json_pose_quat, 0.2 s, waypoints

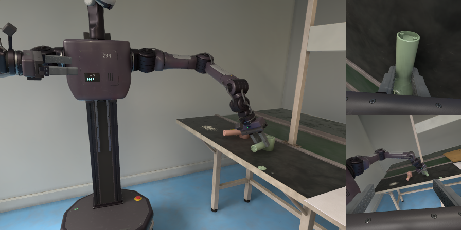R 473 -85 375, -24 97 -7, 95 21 -23, 110. L 451 666 31, 26 48 -84, -84 -32 -44, 28. Camera 1248 -7 406, -92 29 -25, 30 95 1
{"right": {"position": [0.473, -0.085, 0.375], "rotation": [0.580, -0.515, -0.520, -0.357], "gripper": 0.110}, "left": {"position": [0.451, 0.666, 0.031], "rotation": [0.282, -0.812, 0.511, 0.018], "gripper": 0.028}}

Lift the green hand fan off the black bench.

{"right": {"position": [0.472, -0.086, 0.376], "rotation": [0.580, -0.515, -0.520, -0.358]}, "left": {"position": [0.453, 0.658, 0.045], "rotation": [0.281, -0.810, 0.515, 0.018], "gripper": 0.000}}
